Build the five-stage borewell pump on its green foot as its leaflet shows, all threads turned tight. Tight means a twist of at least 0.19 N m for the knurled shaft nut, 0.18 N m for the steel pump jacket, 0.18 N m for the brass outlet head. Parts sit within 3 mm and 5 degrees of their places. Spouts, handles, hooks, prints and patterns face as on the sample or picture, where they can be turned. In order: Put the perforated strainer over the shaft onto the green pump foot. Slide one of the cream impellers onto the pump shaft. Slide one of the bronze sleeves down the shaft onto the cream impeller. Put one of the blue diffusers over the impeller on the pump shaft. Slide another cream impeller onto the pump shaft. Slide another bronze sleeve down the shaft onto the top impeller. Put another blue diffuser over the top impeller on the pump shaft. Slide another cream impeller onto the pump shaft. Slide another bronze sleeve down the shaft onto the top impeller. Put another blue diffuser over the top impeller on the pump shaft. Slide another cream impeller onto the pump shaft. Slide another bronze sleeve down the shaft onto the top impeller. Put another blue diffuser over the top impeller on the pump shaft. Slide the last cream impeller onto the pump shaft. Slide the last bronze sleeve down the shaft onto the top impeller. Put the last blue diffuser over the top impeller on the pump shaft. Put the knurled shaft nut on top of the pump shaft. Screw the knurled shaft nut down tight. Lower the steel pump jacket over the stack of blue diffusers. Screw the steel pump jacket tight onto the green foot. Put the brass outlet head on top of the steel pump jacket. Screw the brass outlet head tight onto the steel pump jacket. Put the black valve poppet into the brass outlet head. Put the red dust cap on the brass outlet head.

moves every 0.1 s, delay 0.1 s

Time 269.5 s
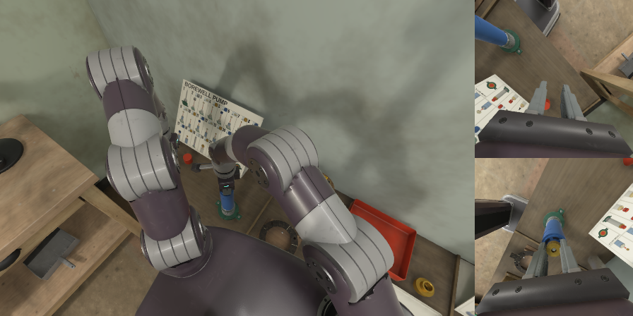C556 R493679336500600500496500600027e520570297 L441671360500599484400500499030e454558332 E524556

R500499499500547500500
R500499499500538500500
R500499499500526500500
R500499499500512500500
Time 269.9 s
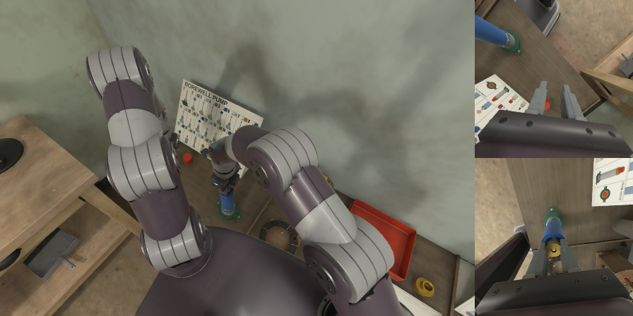C556 R493679336500600500560500580027e520571297 L441671360500599484400500499030e454558332 E524556

hold
hold
R500499499500499500513
hold
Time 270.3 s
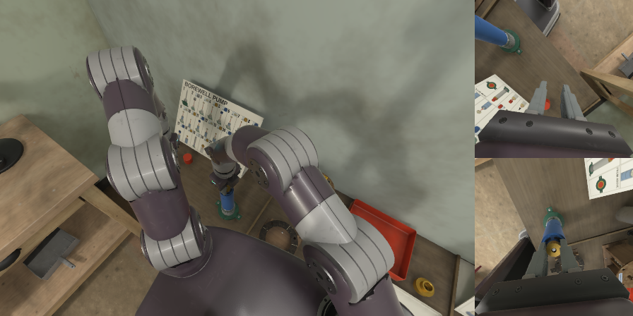C556 R493679336500600500568500573027e520571297 L441671360500599484400500499030e454558332 E524556

R501499498
R501499498500500500500
R501499498500498500500
R501499498500487500500
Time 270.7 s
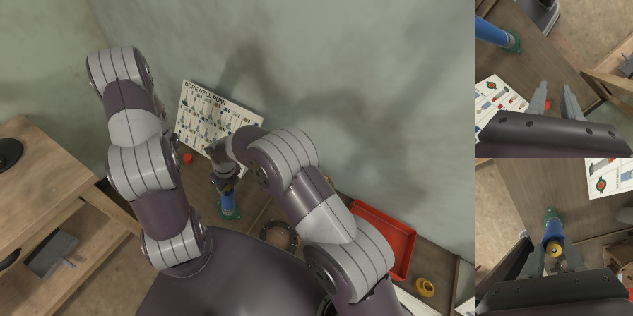C556 R493678336500600500568500573040e521570297 L441671360500599484400500499030e454558332 E524556

R501499498500474500500
R501499499500462500500
R500499499500454500500
R500499499500450500500
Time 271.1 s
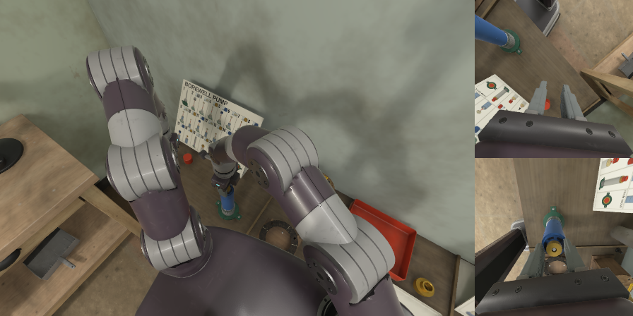C556 R494678336500600500538500592040e520570297 L441671360500599484400500499030e454558332 E524556

R501499499500449500500
R501499499500449500500
R501499498500449500500
R500499498500449500500
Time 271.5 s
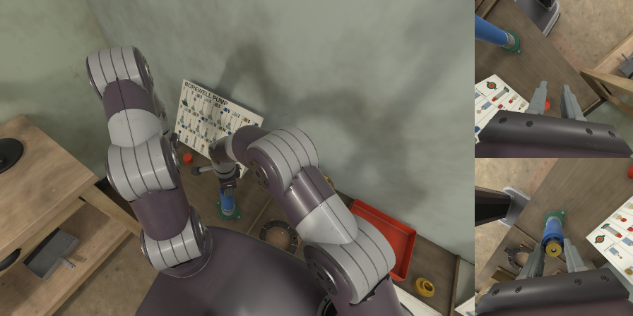C556 R494678336500600500464500593040e520570297 L441671360500599484400500499030e454558332 E524556

R500499499500449500500
R501499499500449500500
R501499499500449500500
R501499498500449500500
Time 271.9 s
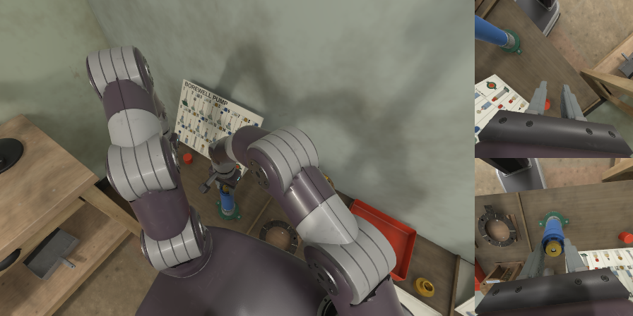C556 R494678336500600500410500543040e521570297 L441671360500599484400500499030e454558332 E524556

R501499498500449500500
R500500499500449500500
R500500499500449500500
R501499499500449500500
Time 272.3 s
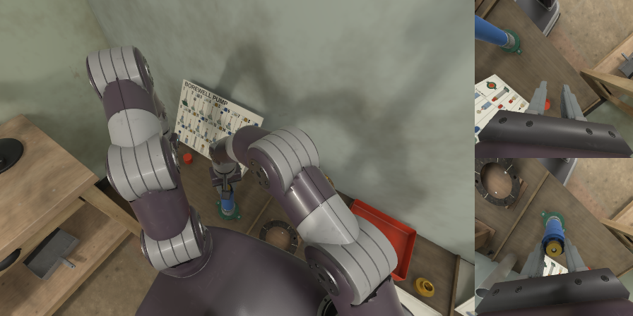C556 R493679336500600500405500467040e521571297 L441671360500599484400500499030e454558332 E524556

R501498499500449500500
R500499499500449500500
R500499498501449500500
R500499498501449500500
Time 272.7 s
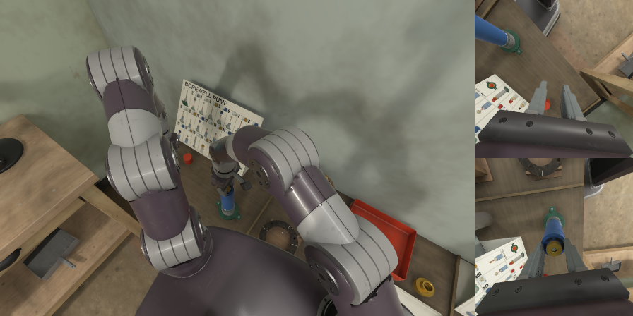C556 R494678336500600499454499411040e521571297 L441671360500599484400500499030e454558332 E524556

R501499499500450500500
R501500499500449499500
R501499499500449500500
R500499498500449500500
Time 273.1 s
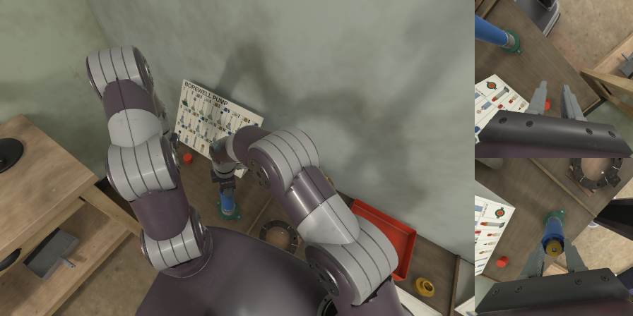C556 R494679336500600500529500404040e521571297 L441671360500599484400500499030e454558332 E524556

R501499498501449500500
R501499498501449500500
R501499499500449500500
R500499499500449500500
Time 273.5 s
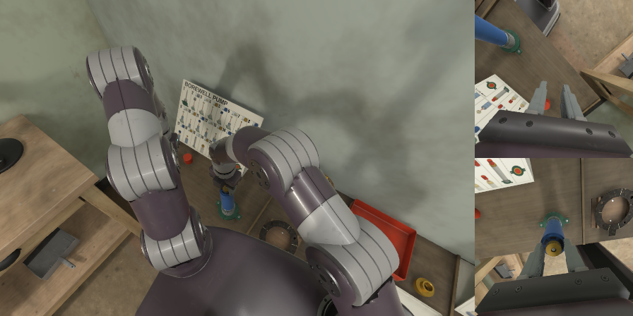C556 R494678336500600500587500451040e521571296 L441671360500599484400500499030e454558332 E524556

R500499499500451500500
R500499499500457500500
R501499498500466500500
R501499498500482500500
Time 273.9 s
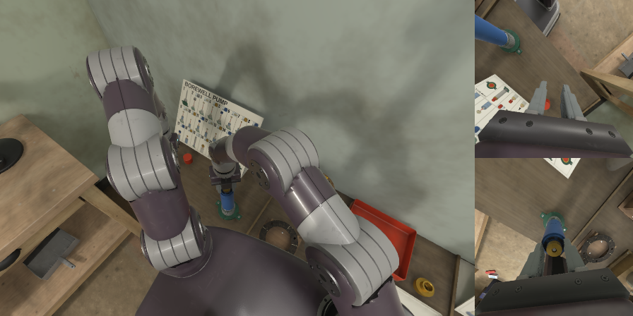C556 R493678336500600500598500521040e521571296 L441671360500599484400500499030e454558332 E524556

hold
hold
R500499499501500500479
hold
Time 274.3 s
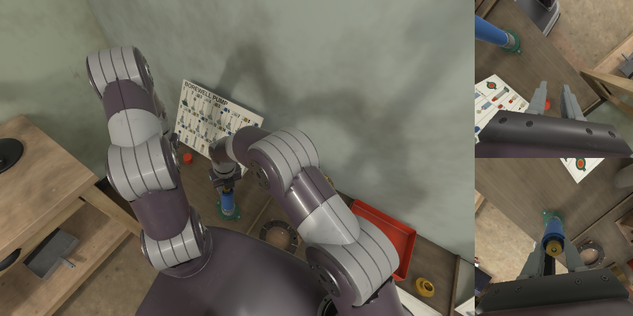C556 R494678336500600499593500536040e521571296 L441671360500599484400500499030e454558332 E524556

hold
hold
R500499499500502500500
R500499499500513500500
R500499499500526500500
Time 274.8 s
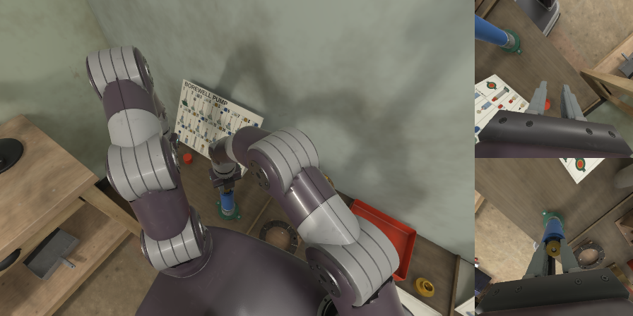C556 R493678336500600500594500535027e521571296 L441671360500599484400500499030e454558332 E524556

R500499499500538500500
R500500499500547500500
R500500499500550500500
R500500499500551500500
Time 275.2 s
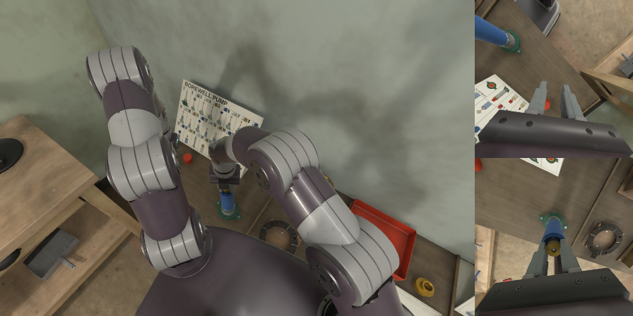C556 R493678336500600500599500483027e521571296 L441671360500599484400500499030e454558332 E524556

R500500499500551500500
R500500499500550500500
R500500499501551500500
R500500499501551500500
